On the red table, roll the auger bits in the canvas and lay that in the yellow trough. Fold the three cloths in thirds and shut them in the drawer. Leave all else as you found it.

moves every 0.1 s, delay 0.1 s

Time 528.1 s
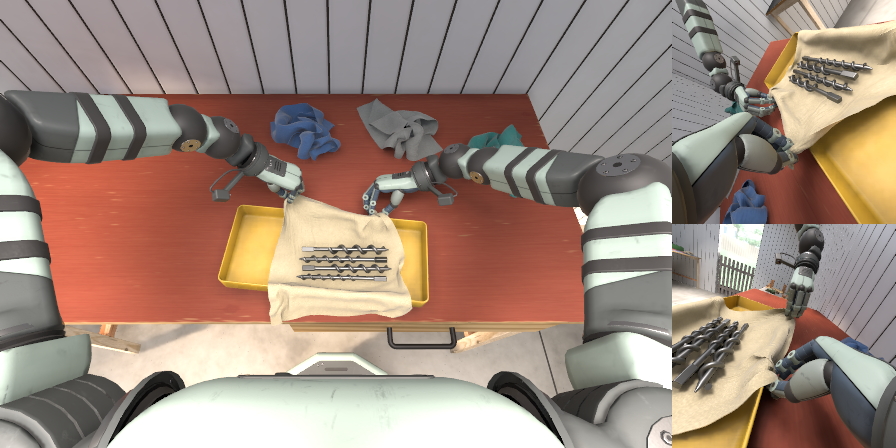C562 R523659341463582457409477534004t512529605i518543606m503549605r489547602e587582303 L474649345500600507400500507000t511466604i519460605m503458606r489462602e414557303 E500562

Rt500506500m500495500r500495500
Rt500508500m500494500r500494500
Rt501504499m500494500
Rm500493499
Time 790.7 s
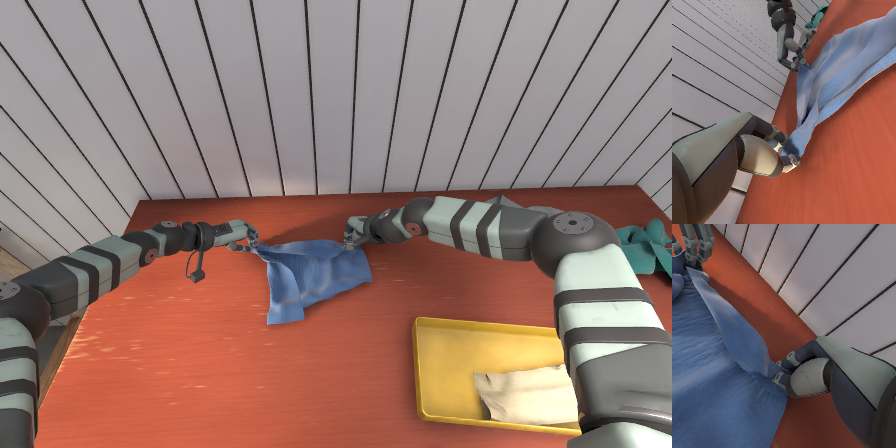C550 R509664370478597493470500595000t512538603i519543606m503538606r489538602e574583308 L445665369526594523420534451001t512469604i517455605m504455605r489454603e401592288 E497550

Lt500495500i500506499m500506500r500506499
Lt500492499i500506498m500506499r500505500
Lt501488497i499507498m500504498
Lt503472488i498516493m501509495
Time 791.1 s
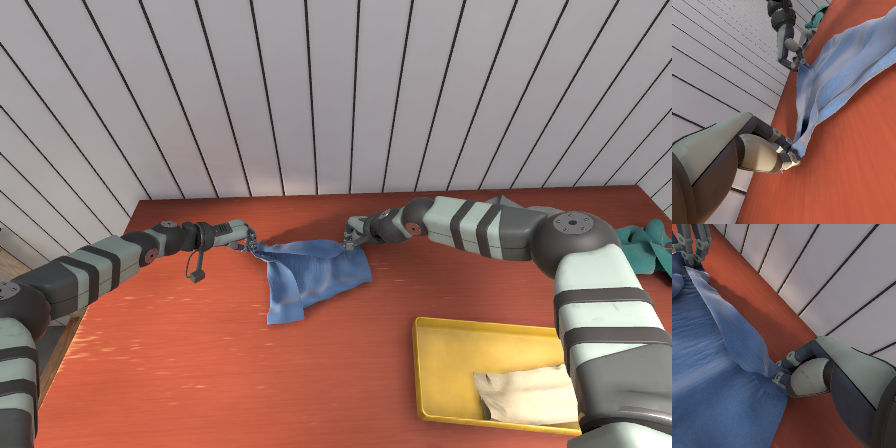C550 R509664370478597493470500595000t512538603i519543606m503538606r489538602e574583308 L445665369526594523420534451000t513469606i518456606m503458607r489460602e401592288 E497550

Lt505459476i497525486m501514491
Lt507456471i497527484m501515490
L501500499m500515491
hold
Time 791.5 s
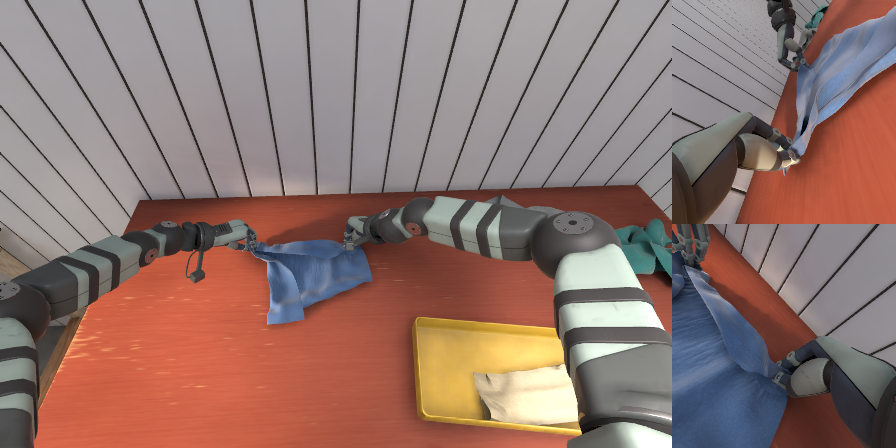C550 R510664370478597493470500595000t512538603i519543606m503538606r489538602e574583308 L445666369526594523420534451000t513468606i518456606m503458606r489461603e401592288 E497550

hold
hold
Lt505458472
hold
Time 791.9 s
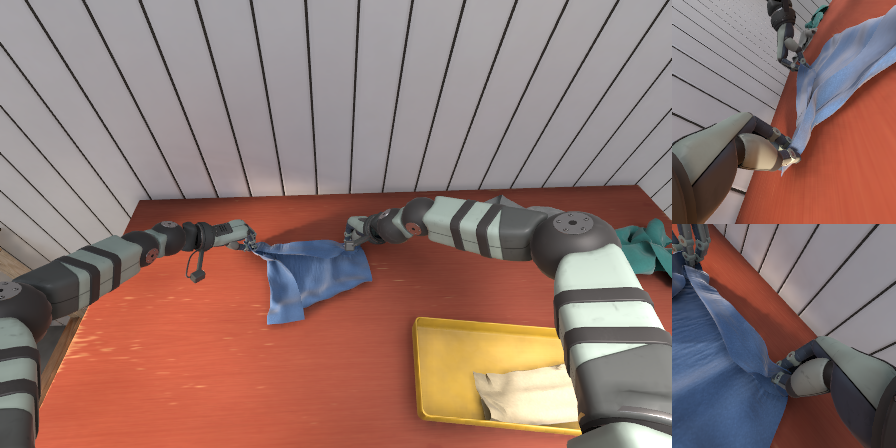C550 R509664370478597493470500595000t512538603i519543606m503538606r489538602e574583308 L445666369526594523420534451000t514467605i518455606m503461605r489461603e401592288 E497550

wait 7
L501500499
hold
hold
hold
R500492499501500501500 L500492497503503499500
